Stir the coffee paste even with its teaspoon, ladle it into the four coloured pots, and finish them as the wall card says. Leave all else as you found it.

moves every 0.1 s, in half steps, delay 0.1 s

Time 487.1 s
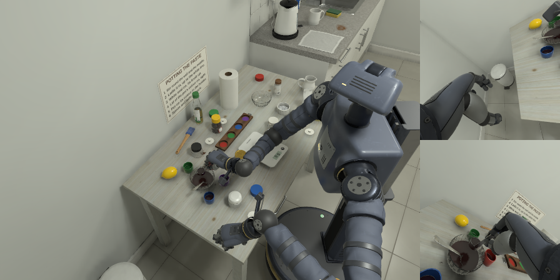C547 R480763456458586528438450561000t516540624i517551625m506545562r490543556l478542551e560757492 L504748360500600500599500486066t515494625i524412626m507413625r490460566l479460559e576700290

hold
hold
hold
hold
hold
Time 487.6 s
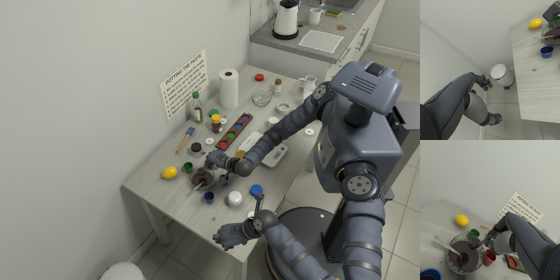C547 R480763456458586528438450561000t516540624i517551625m506545562r490543556l478542551e560757492 L504748360500600500599500486066t515494625i524412626m507413625r490460566l479460559e576700290

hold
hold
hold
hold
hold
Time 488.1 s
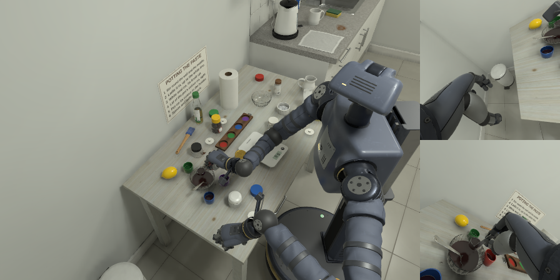C547 R480763456458586528438450561000t516540624i517551625m506545562r490543556l478542551e560757492 L504748360500600500599500486066t515494625i524412626m507413625r490460566l479460559e576700290

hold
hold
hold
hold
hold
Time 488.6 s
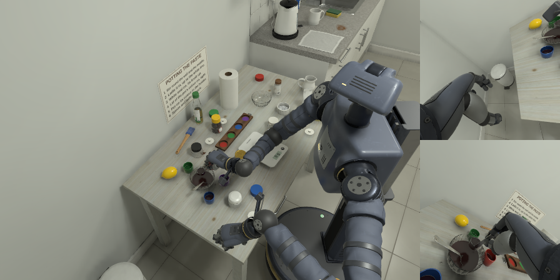C547 R480763456458586528438450561000t516540624i517551625m506545562r490543556l478542551e560757492 L504748360500600500599500486066t515494625i524412626m507413625r490460566l479460559e576700290

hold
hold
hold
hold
R498498506500496500500
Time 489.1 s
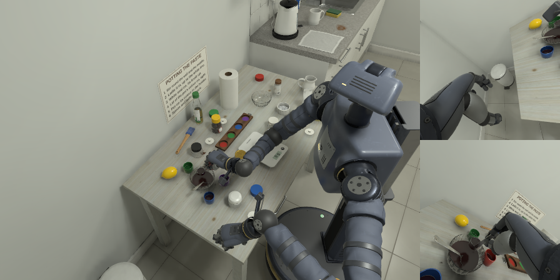C547 R480763456458586528438450561000t516540624i517551625m506545562r490543556l478542551e560757492 L504748360500600500599500486066t515494625i524412626m507413625r490460566l479460559e576700290

R494498515500490500500
R486500529500482500500e509494553
R480502545499474502500e515490575
R475500556498466503500e524486594
R471500561496460502500
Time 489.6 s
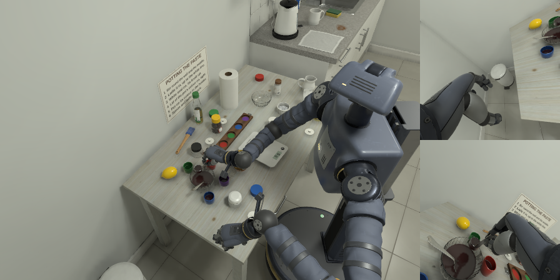C547 R477763463454586521430450551000t516541624i517551625m506545562r490543556l478542551e561756501 L504748360500600501599500486066t515494625i524412626m507413625r490460566l479460559e576700290

R470500562497458500500
R470504562499460502500
R471508558500460500500
R472512549501462496500
R473506535510462490500e498444558
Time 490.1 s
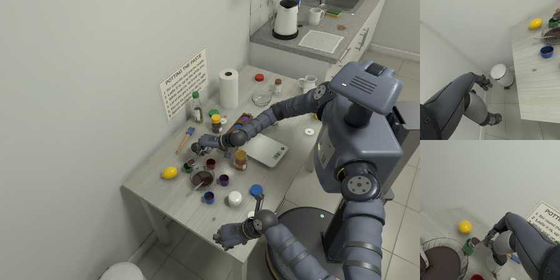C547 R469764478450587502416451522000t516541624i517551625m506545562r490543556l478542551e570748527 L504748360500600501599500486066t515494625i524412626m507413625r490460566l479460559e576700290

R472500519520464482500e474438540
R473492500532464476500
R476488485539464474500
R479488478545464476500
R483492473546464477500
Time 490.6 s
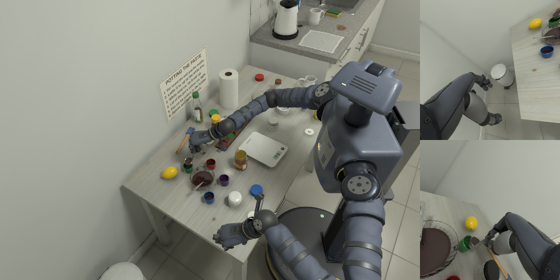C547 R462764480466593511407468482000t516541624i517551625m506545562r490543556l478542551e562733535 L504748360500600500599500486066t515494625i524412626m507413625r490460566l479460559e576700290

R488496469548464481500
R492500470551464485500
R498506469551464487500
R502508470551464490500
R507512470554464494500
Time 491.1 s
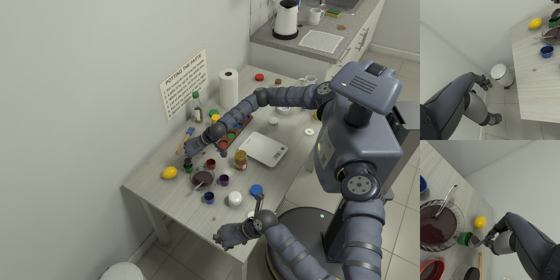C547 R460764473472586543416500445000t516541624i517551625m506545562r490543556l478542551e548724527 L504748360500600500599500486066t515494625i524412626m507413625r490460566l479460559e576700290

R511516471553464499500e473482473
R516518474550464502500
R518516478551464505500
R523514482551464507500
R525512486552466510500
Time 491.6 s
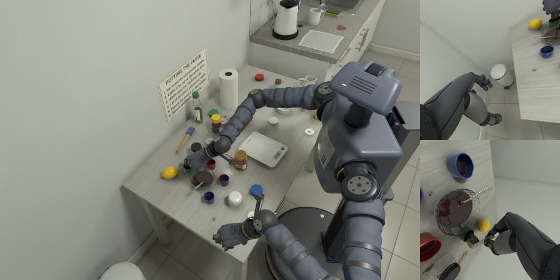C547 R463767467453558566438531428000t516541624i517551625m506545562r490543556l478542551e542720520 L504748360500600500599500486066t515494625i524412626m507413625r490460566l479460559e576700290

R527510487551468515500
R524510490550470519500
R522512494551476522500
R519512494551484522500e490506476
R512512494542492520500
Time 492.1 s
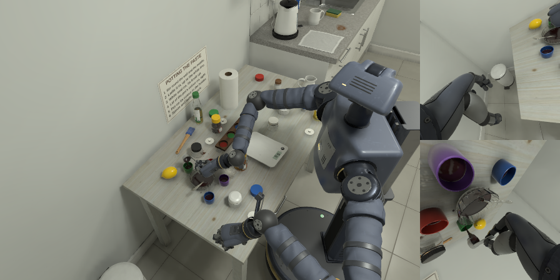C547 R468768465429516569449556435000t516541624i517551625m506545562r490543556l478542551e541721518 L504748360500600500599500486066t515494625i524412626m507413625r490460566l479460559e576700290

R505508494533496516500
R504508495520498510500
R501504498510500507500
R503500500503500502500
hold
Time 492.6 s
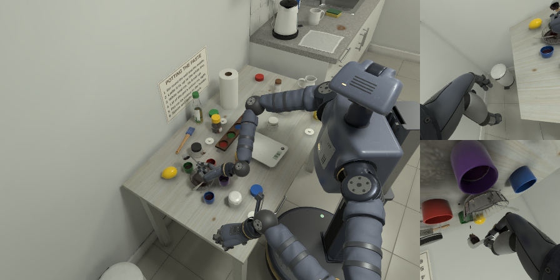C547 R469769464426493567444563446000t516541624i517551625m506545562r490543556l478542551e539724512 L504748360500600500599500486066t515494625i524412626m507413625r490460566l479460559e576700290

hold
hold
hold
hold
hold
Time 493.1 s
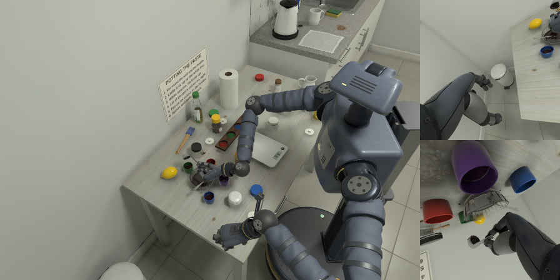C547 R469769464426493567445564446000t516541624i517551625m506545562r490543556l478542551e539724512 L504748360500600500599500486066t515494625i524412626m507413625r490460566l479460559e576700290

hold
hold
hold
R500500500
hold
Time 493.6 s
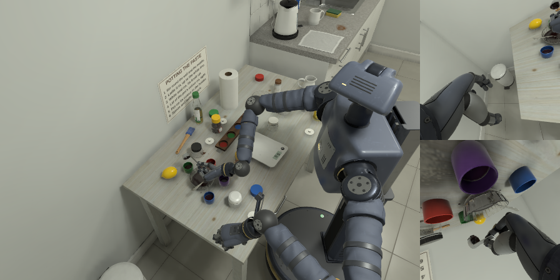C547 R469769464426493567445564446000t516541624i517551625m506545562r490543556l478542551e539724512 L504748360500600500599500486066t515494625i524412626m507413625r490460566l479460559e576700290

hold
R500500500
hold
hold
hold
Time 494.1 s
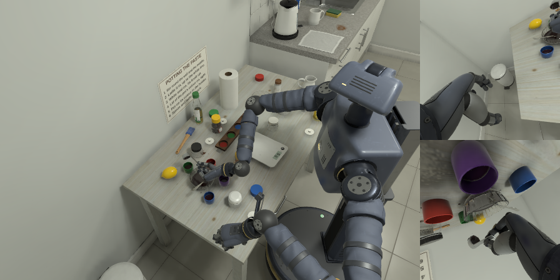C547 R469769464426493567445564446000t516541624i517551625m506545562r490543556l478542551e539724512 L504748360500600500599500486066t515494625i524412626m507413625r490460566l479460559e576700290

hold
hold
hold
hold
hold
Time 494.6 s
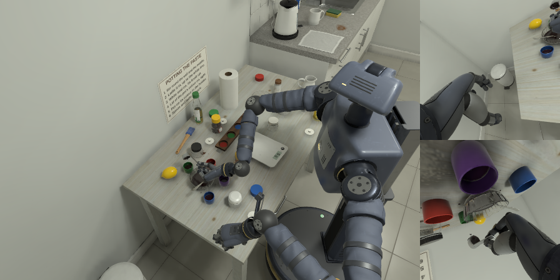C547 R469769464426493567445564446000t516541624i517551625m506545562r490543556l478542551e539724512 L504748360500600500599500486066t515494625i524412626m507413625r490460566l479460559e576700290

Rt507530485
hold
hold
hold
hold
